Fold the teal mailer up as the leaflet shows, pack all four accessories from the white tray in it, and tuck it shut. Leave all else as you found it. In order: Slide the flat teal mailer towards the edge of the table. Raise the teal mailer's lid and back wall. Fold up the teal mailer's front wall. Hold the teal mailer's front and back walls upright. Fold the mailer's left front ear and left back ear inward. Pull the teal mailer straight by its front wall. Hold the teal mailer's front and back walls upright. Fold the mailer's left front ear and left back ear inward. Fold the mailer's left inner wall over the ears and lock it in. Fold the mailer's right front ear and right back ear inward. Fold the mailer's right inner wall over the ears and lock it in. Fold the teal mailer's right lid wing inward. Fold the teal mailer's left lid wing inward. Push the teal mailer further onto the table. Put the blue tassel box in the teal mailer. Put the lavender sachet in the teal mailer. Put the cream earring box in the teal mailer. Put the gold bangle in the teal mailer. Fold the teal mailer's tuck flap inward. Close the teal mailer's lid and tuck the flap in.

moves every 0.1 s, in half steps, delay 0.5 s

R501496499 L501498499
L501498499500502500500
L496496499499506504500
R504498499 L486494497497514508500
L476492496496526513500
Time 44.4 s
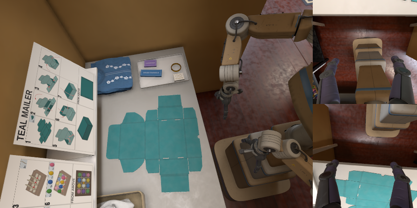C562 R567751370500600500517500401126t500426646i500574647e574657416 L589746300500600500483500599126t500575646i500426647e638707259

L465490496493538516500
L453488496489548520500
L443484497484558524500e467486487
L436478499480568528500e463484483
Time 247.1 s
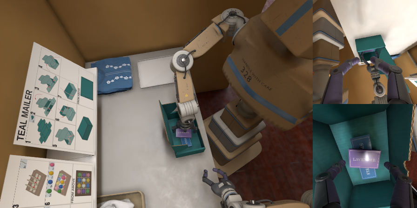C562 R515769342500600500600500493098t500443647i500557647e512672387 L540741282475570567403483482026t500521646i500479647e610676246

hold
hold
R503498503
R503498506t500502500i500498500
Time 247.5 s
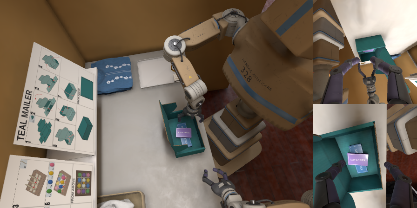C562 R524753353497600495600503493098t500443647i500557647e505662398 L540741282475570567403483482026t500521646i500479647e610676246

R508496542494500503500t500504500i500496500e487496530
R514492593489500506500i500496500e469494579
R508490630486500506500t500503500i500495500e466500616
R498494640490500501500i500495500e472500636
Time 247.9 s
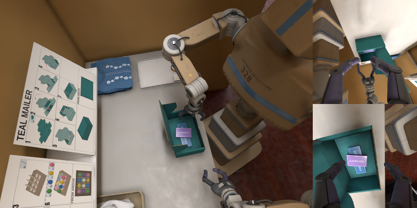C562 R525753353497600495600502493098t500443647i500557647e504662399 L540741282475570567403483482026t500521646i500479647e609676246

R486498647500498492500t500502500
R476498648513494479500t500499500i500498500
R467500654514490477500t500504500i500492500
R465502668508486483500t500501500i500499500
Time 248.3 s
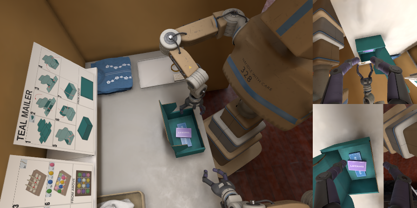C562 R526752365495599489600505493091t500446647i500554647e501661407 L540741282475570567403483482026t500521646i500479647e609676246

R467504668504482496500t500505500i500492500
R472508661506480506500t500501500i500503500
R476512637508482511500
R480514610511486514500
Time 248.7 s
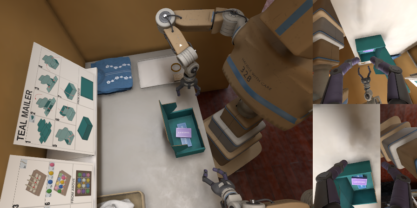C562 R522752396503600491600497496086t500447647i500550647e498661440 L540741282475570567403483482026t500521646i500479647e610676246

R487534572510490513500
R494562534
R496556513504498501500
hold
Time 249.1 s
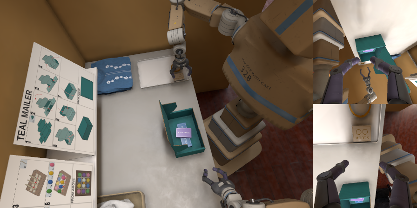C562 R516754431506600495599495508078t500451647i500546647e516662479 L540741282475570567403483482026t500521646i500479647e610676246

hold
hold
R503498500
R503498500
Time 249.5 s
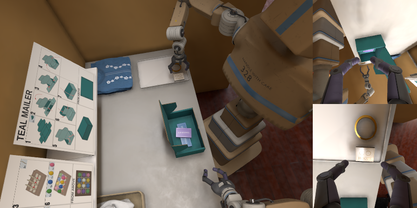C562 R513764444501600500599500514082t500451647i500549647e525664488 L540741282475570567403483482026t500521646i500479647e609676246

R503508500
R501538499500502500500
R500562497
R500554500
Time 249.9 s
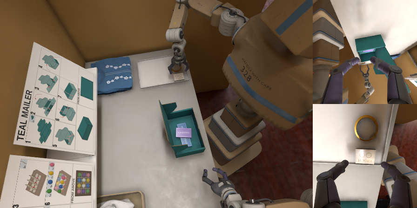C562 R513765444500600500599500515082t500451647i500549647e524665487 L540741282475570567403483482026t500521646i500479647e609676246

R503536500
R503526500
R503522500
R503512500
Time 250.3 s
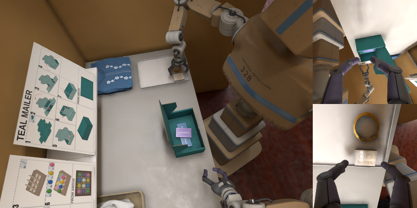C562 R513769444501600500599499514082t500450647i500549647e522666486 L540741282475570567403483482026t500521646i500479647e609676246

R503502500
hold
Rt500501499
Rt500508499i500492500
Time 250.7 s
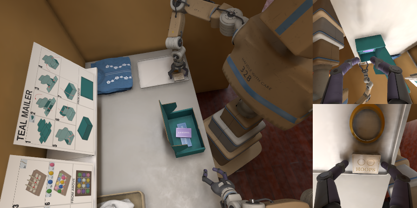C562 R513780444501600500599499514082t500451647i500549647e519669482 L540741282475570567403483482026t500521646i500479647e609676246

R504498501t500512500i500488500
R506498500i500488500
Rt500504500i500490500
Ri500495500
Rt500507499i500489499
Rt500512498i500482497
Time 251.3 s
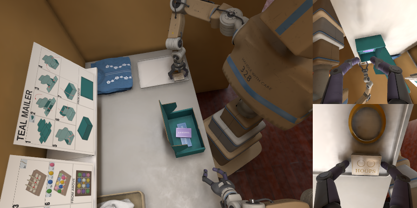C562 R513781444501600500599499514076t500455646i500547646e518670481 L540741282475570567403483482026t500521646i500479647e609676246

R500490500t500513498i500481497
R503466500t500514498i500480497
R506440486499500501500
R510420448497500503500
R514412412496498501500
R517424390496498499500
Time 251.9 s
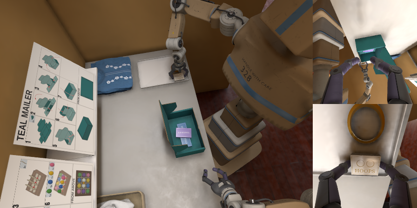C562 R513781444501600500599499514066t500460646i500542646e518670481 L540741282475570567403483482026t500521646i500479647e609676246

R518438374496496496500e418486395
R521454368493496496500e422486380
R521462368492494500500e435488373
R524472368487494507500e451494368
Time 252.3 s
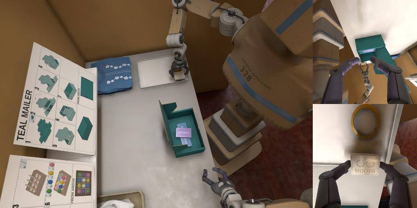C562 R514770439499600499599501514064t500460646i500541646e520667483 L540741282475570567403483482026t500521646i500479647e609676246

R523478367487496513500e462496360
R523486367490498510500e479498351
R521494363494498506500e494496347
R516500363503500500500e514486344
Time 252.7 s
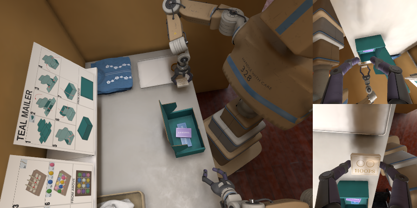C562 R517757414501600495599500516064t500460646i500541646e505664464 L539741282475570567403483482026t500521646i500479647e609676247

R507502363510500496500e530478349
R489504367514500494500
R475514378516500493500
R466534407510500493500
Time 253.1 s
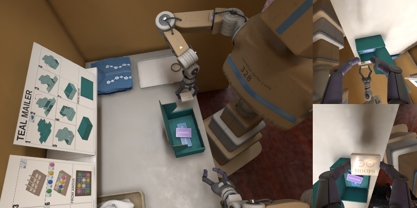C562 R521753385495599487598508519064t500460646i500541646e497663434 L540741282475570567403483482026t500521646i500479647e609676246

R465558442506500497500
R475570477
R487572496499500501500
R494558503
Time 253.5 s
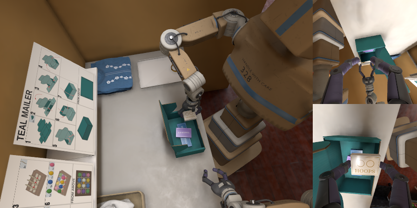C562 R522754356496600494598505519064t500460646i500541646e502660403 L540741282475570567403483482026t500521646i500479647e610676246

R497538506
R500518506
hold
hold
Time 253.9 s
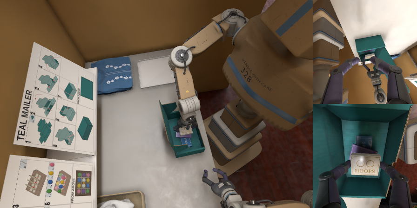C562 R516765342500600501598499519064t500460646i500541646e511668388 L540741282475570567403483482026t500521646i500479647e610676246

hold
Rt500510499i500485499
Rt500503500i500495500
Rt500499500i500501500
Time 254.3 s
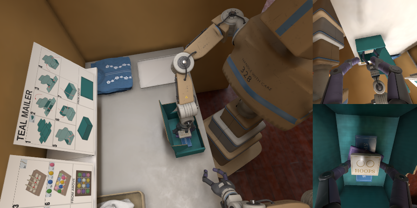C562 R515774341500600500598500519064t500460646i500541646e513674387 L540741282475570567403483482026t500521646i500479647e610676246

Rt500497500i500503500
Rt500495500i500505500
Rt500486500i500513500
Rt500488500i500515500
